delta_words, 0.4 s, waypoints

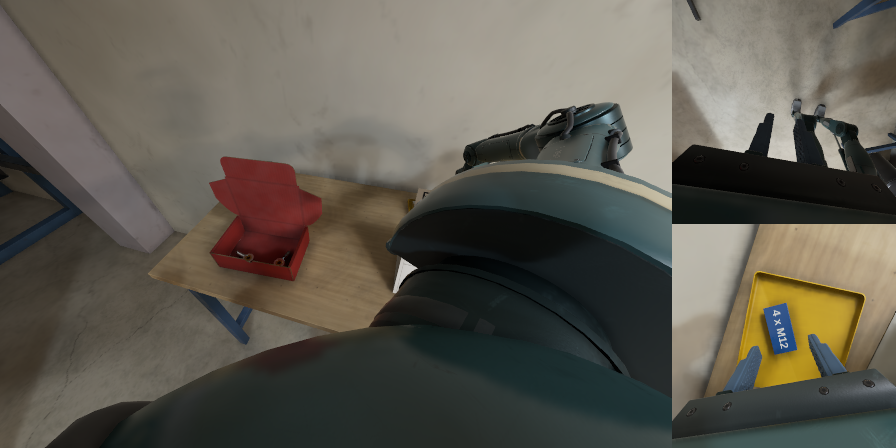R 460 508 595, 30 95 10, 30 0 -95, 66. L -446 429 -118, 0 100 0, 69 -1 72, 29. Base. Head -46 46. Camera 602, 0 72 69, 100 0 0

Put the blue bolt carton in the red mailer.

R down 14 tipaway 0 open 1 L right 0 B500500500 E500500
